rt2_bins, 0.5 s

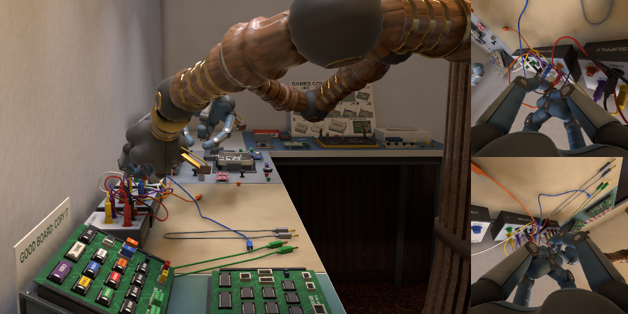R 588 -172 174, 29 71 -64, 2 67 74, 0, tips 0 21 145, 20 0 179, 0 -24 104, -19 0 179. L 707 -14 131, 30 -71 -63, -22 60 -77, 0, tips 0 -20 147, 13 0 176, 0 24 106, -13 0 175. Base. Camera 581 1174 383, -6 -98 -18, -100 6 0

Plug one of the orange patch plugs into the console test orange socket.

0 128 128 128 128 128 128 255 128 129 127 128 128 128 128 128 128 128 128 128 129 128 127 129 127 129 255 128 128 128 128 128 128 128 128 128 128 128 128 128 128 128
